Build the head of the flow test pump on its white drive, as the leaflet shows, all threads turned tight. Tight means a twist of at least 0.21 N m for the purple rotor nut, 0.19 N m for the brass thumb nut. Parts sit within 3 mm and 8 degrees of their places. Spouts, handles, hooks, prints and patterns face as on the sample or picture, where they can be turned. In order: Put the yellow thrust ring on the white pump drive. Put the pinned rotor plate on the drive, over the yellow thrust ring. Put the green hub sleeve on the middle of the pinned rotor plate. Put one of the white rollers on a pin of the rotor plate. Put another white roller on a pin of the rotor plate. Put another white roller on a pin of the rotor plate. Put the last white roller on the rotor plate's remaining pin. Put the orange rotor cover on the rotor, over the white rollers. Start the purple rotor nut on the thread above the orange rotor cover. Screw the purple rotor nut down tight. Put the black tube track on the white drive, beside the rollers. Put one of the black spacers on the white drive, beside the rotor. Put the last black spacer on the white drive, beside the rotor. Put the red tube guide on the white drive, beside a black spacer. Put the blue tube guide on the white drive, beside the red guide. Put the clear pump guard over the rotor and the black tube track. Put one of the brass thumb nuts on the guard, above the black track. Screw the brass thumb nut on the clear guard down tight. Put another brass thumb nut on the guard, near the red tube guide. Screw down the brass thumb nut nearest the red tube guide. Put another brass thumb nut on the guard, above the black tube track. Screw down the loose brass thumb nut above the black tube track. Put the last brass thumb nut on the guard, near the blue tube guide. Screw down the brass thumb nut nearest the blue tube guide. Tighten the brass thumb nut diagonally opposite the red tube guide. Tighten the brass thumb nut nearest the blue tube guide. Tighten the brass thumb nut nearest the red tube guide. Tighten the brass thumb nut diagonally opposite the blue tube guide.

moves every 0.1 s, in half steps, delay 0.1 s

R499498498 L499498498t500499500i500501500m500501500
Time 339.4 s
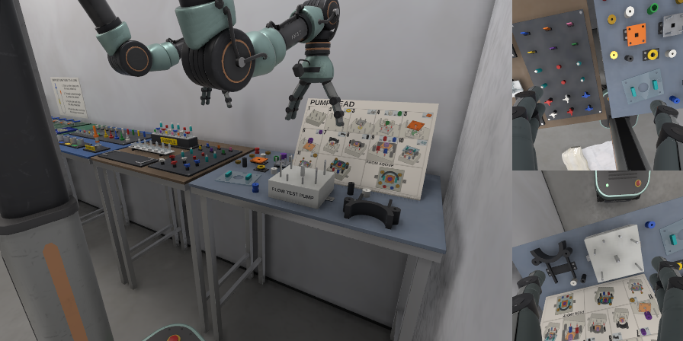C521 R538526424500600500428500569126t500425646i512574647m488574647e485492370 L463526515500600500572500431126t500575645i512426647m488426647e410487459

R490504483 Lt500491500i500509500m500509500
R476516458 Lt500488500i500512500m500512500
R464526438 Lt500489500i500511500m500511500
R458532423 Lt500492500i500511500m500511500
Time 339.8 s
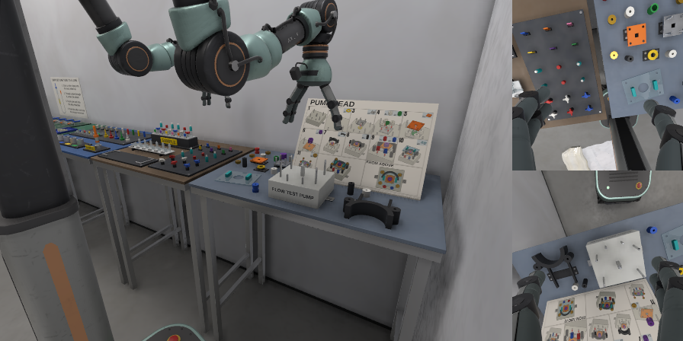C521 R534529417500600500428500569126t500425646i512574647m488574647e480494362 L463526515500600500572500431109t500564646i512438647m488438647e410487459

R455534418 Lt500494500i500511500m500511500
R452534417 Lt500494500i500511500m500511500
R455534418 Lt500494500i500511500m500511500
R455536418 Lt500493500i500511500m500511500
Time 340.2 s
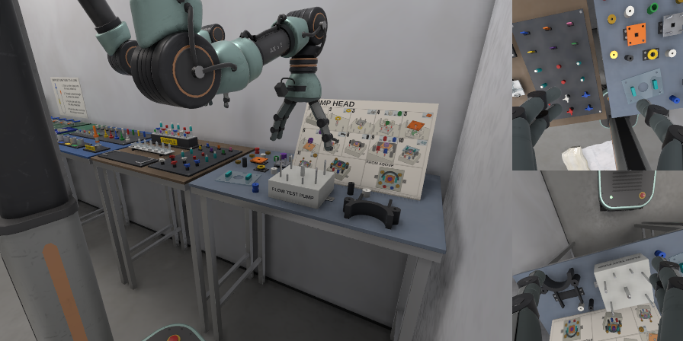C521 R525537399500600500428500569126t500425646i512574647m488574647e471496342 L463526515500600500572500431088t500556646i512451647m488451647e410487459

R453536419 Lt500492500i500511500m500511500
R453534419 Lt500492500i500511500m500511500
R455534418 Lt500491500i500512500m500512500
R454536416 Lt500491500i500511500m500511500
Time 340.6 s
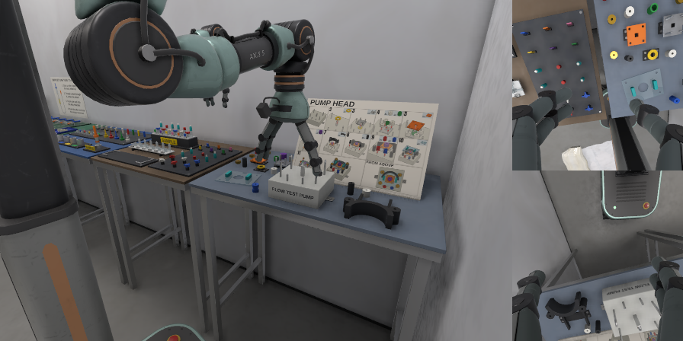C521 R515545381500600500428500569126t500425646i512574647m488574647e464491320 L463526515500600500572500431065t500546646i512464647m488464647e410487459

R452536417 Lt500491500i500505500m500505500
R453534419 Lt500489500i500504500m500504500
R457530426 Lt500488500
R461528432 Lt500496499i500506499m500506499
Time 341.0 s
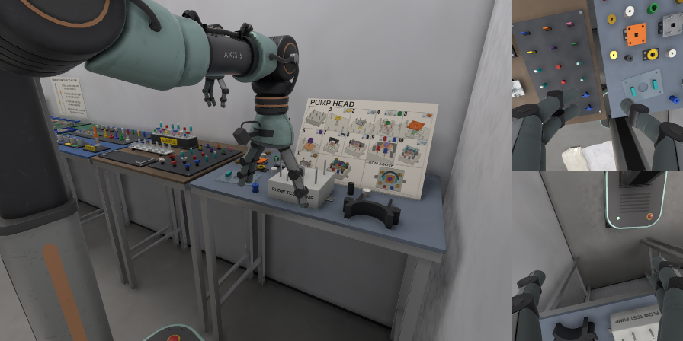C521 R506552363500600500428500569126t500425646i512574647m488574647e460480300 L463526515500600500572500431046t500534646i512471647m488471647e410487459

R475518457 Lt500488496i500512497m500512497
R488508479 Lt500498500i500500499m500500499
Li500497501m500497501
hold
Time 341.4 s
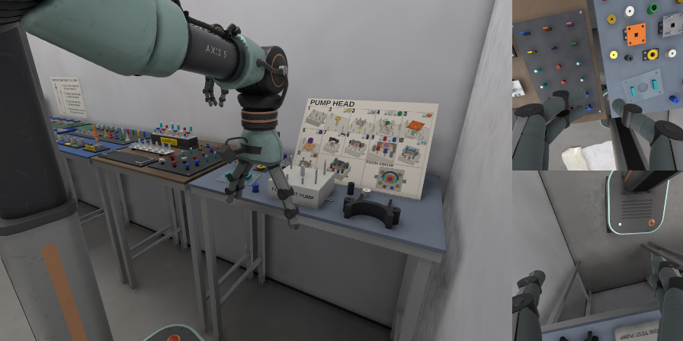C521 R503555358500600500428500569126t500425646i512574647m488574647e459475295 L463526515500600500572500431036t500528645i512475646m488475646e410487459

Lt500501500i500497501m500497501
hold
hold
L495496496
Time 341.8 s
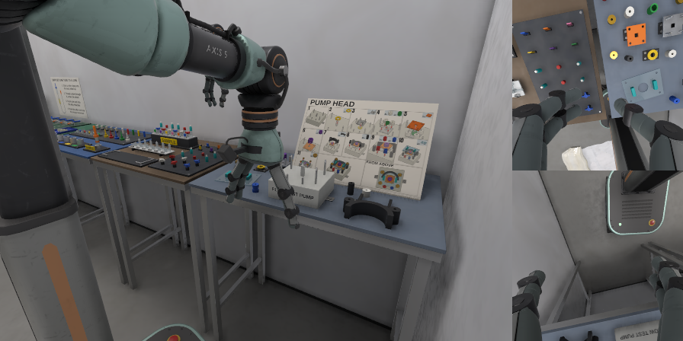C521 R503555358500600500428500569126t500425646i512574647m488574647e459475295 L463526515500600500572500431040t500529645i512472647m488472647e410487459

hold
R497498499
L497498499
hold
R499498498
B501500495
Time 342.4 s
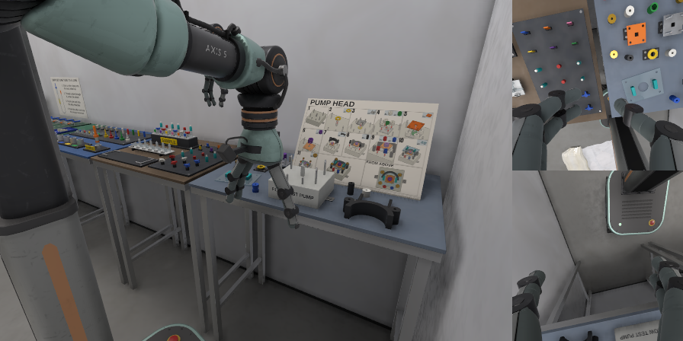C521 R502555358500600500428500569126t500425646i512574647m488574647e459475295 L462526515500600500572500431040t500529645i512472647m488472647e410487459

B502501488
B504501478
B506501469
B507501461
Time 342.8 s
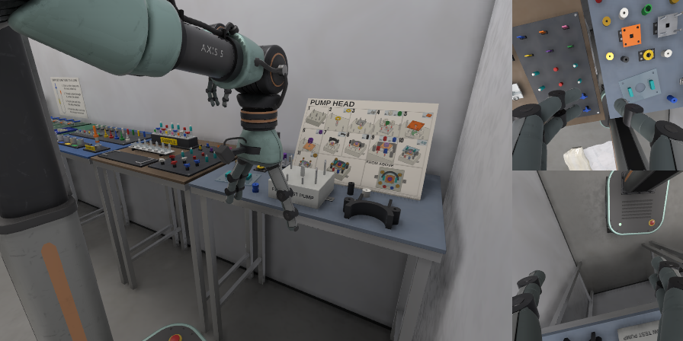C521 R502555355500600500431500573126t500425646i512574647m488574647e455475294 L469525513500600500569500427040t500529645i512472647m488472647e416487461

B508502454
B510502446
B511502440
B512502433
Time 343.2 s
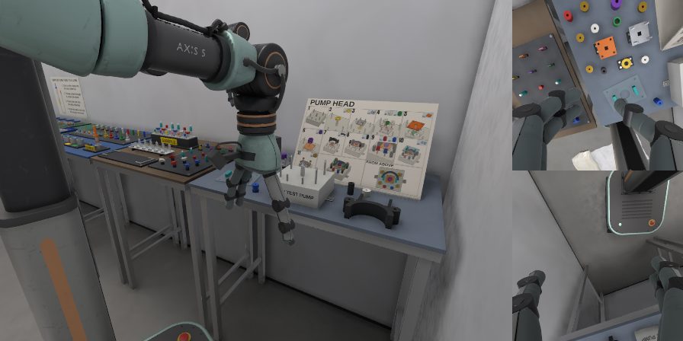C521 R501555346500600500443500582126t500425646i512574647m488574647e444475292 L492526508500600500557500418040t500529645i512472647m488472647e432487464

B513502429
B514503425
B514503421
B514502420
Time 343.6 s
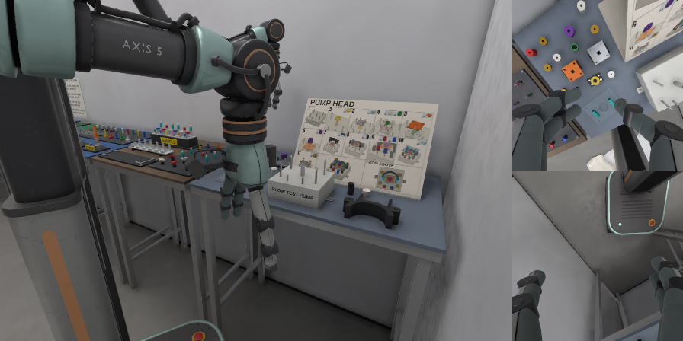C521 R496555334500600500462500593126t500425646i512574647m488574647e428475294 L522526493500600500538500407040t500529645i512472647m488472647e455487463

B515502418
B515503419
B514503421
B514502422
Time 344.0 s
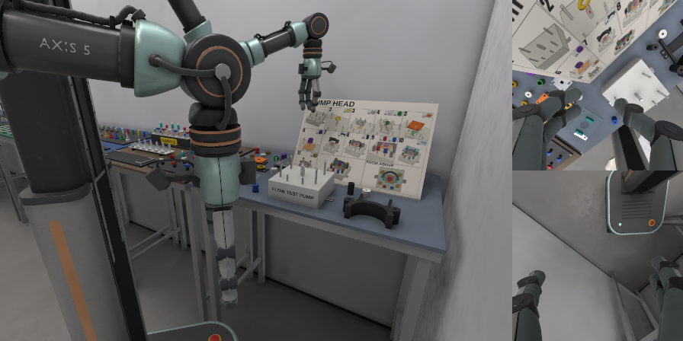C521 R487555321500600500486500599126t500425646i512574647m488574647e412475299 L552526469500600500514500401040t500529645i512472647m488472647e479487457

B513502425
B513502428
B512502434
B511502440
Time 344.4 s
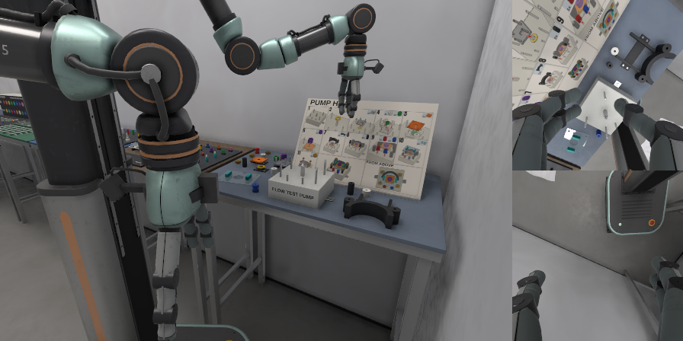C521 R477555312500600500508500600126t500425646i512574647m488574647e399475307 L573526442500600500491500400040t500529645i512472647m488472647e499487446

B510502445
B508502453
B507502461
B505501469
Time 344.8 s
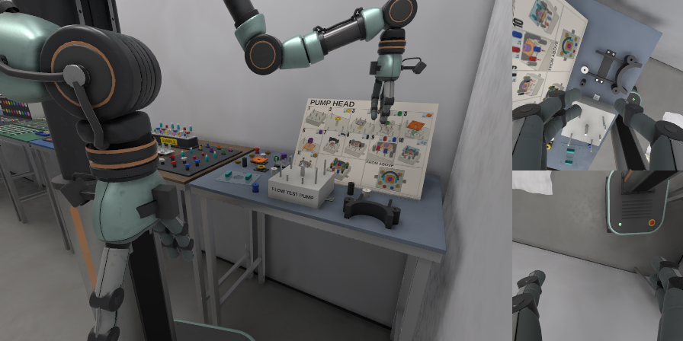C521 R468555307500600500524500597126t500425646i512574647m488574647e391475314 L584526420500600500476500403040t500529645i512472647m488472647e510487437

B504501477
B503501486
hold
hold
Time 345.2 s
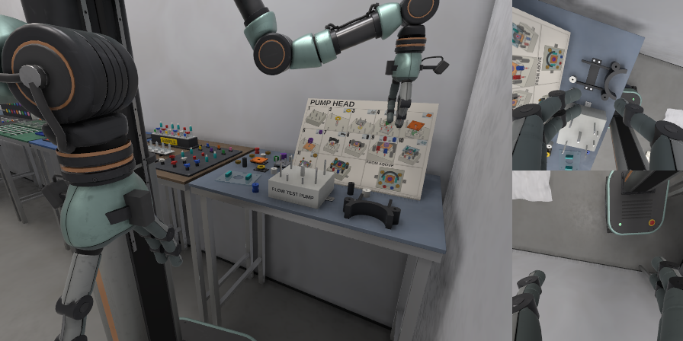C521 R465555305500600500530500595126t500425646i512574647m488574647e389475316 L587525411500600500470500405040t500529645i512472647m488472647e514487434

hold
hold
hold
hold
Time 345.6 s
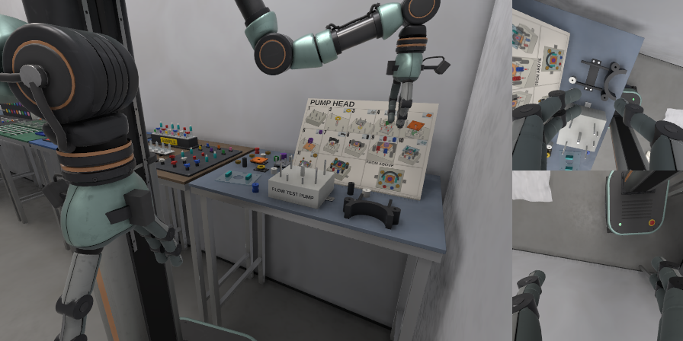C521 R465555306500600500530500595126t500425646i512574647m488574647e389475316 L587526412500600500470500405040t500529645i512472647m488472647e514487434

L496500505
L478510522500502500500
L456520544500504500500
L441528562500504500500
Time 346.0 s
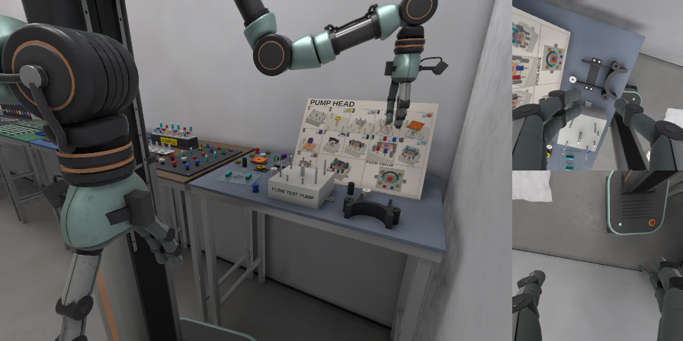C521 R465555305500600500530500595126t500425646i512574647m488574647e389475316 L585527414500600500469500405040t500529645i512472647m488472647e510489439

L433534571500504500500
L431536572500506500500
L432536569500506500500
L430536570500506500500
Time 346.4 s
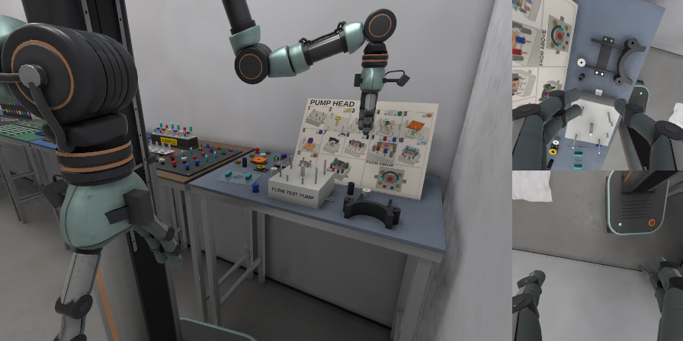C521 R465555306500600500530500595126t500425646i512574647m488574647e389475316 L570535429500600500465500406040t500529645i512472647m488472647e495492457

L431536572500506500500
L431536572498506501500
L430536570498506501500
L432536569500506500500
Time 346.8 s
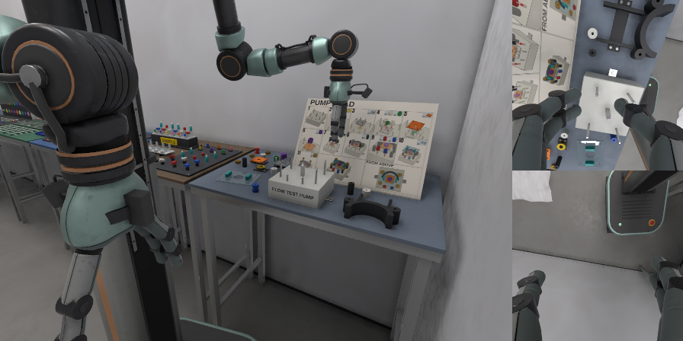C521 R465555306500600500530500595126t500425646i512574647m488574647e389475316 L555543444500600500461500408040t500529645i512472647m488472647e481486479

L432536569
L433536571500504500500
L433534571500506500500
L432536569500506500500
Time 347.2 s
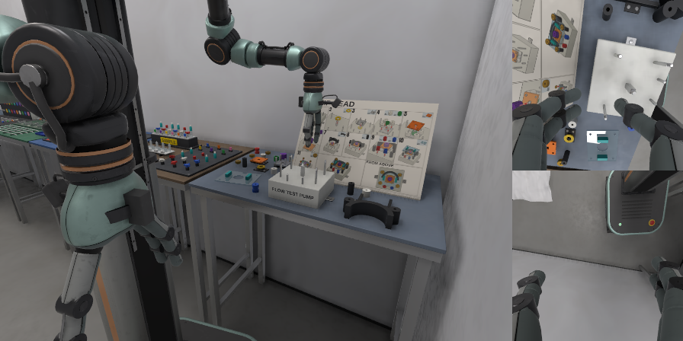C521 R465555306500600500530500595126t500425646i512574647m488574647e389475316 L540551459500600500458500409040t500529645i512472647m488472647e472470498

L430538570500506500500
L433540568500506500500
L435540567500506500500
L436542565500506500500
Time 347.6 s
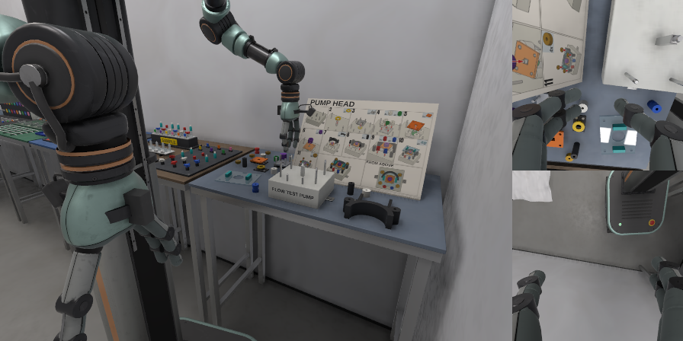C521 R465555306500600500530500595126t500425646i512574647m488574647e389475316 L525560475500600500454500411040t500529645i512472647m488472647e468456509

L436546565
L436548565500504500500
L439546563500506500500
L452536549
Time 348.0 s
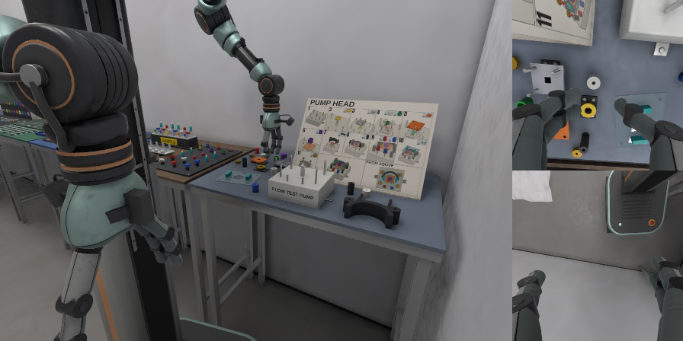C521 R465555306500600500530500595126t500425646i512574647m488574647e389475316 L511570489500600500450500413040t500529645i512472647m488472647e462452510

L464526537501504502500
L480512518
hold
hold
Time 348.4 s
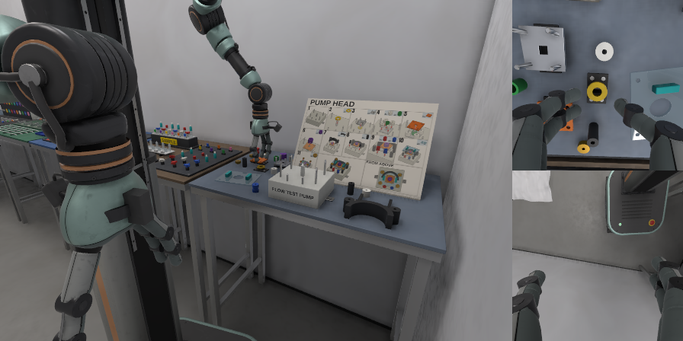C521 R465555306500600500530500595126t500425646i512574647m488574647e389475316 L504575496500600500448500414040t500529645i512472647m488472647e460452509

hold
hold
hold
L502500496
L504500495
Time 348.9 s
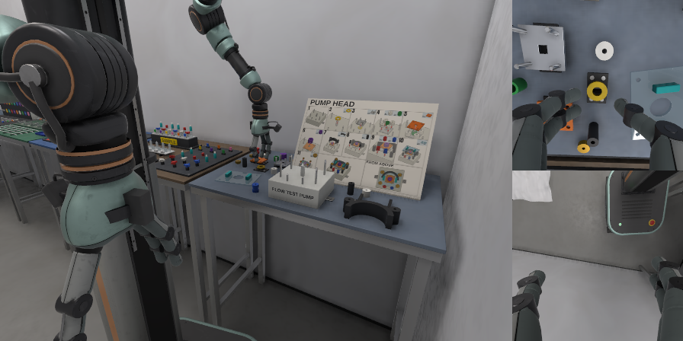C521 R465555306500600500530500595126t500425646i512574647m488574647e389475316 L504575495499600500448500414040t500529645i512472647m488472647e460453509

hold
hold
L500510500
L500520500
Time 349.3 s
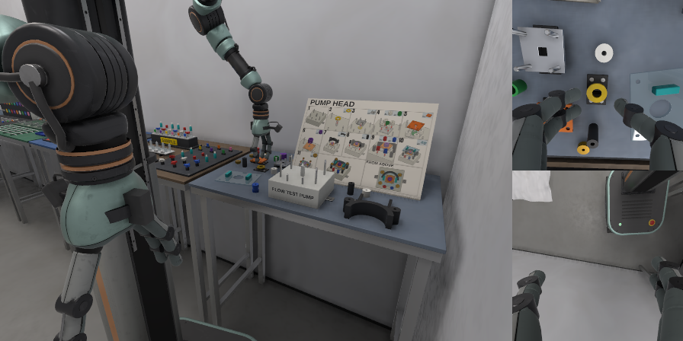C521 R465555306500600500530500595126t500425646i512574647m488574647e389475316 L505575495499600500448500414040t500529645i512472647m488472647e460454508

L499528498501500497500
L499530498
L501528497
L502522499t500496500i500505500m500505500
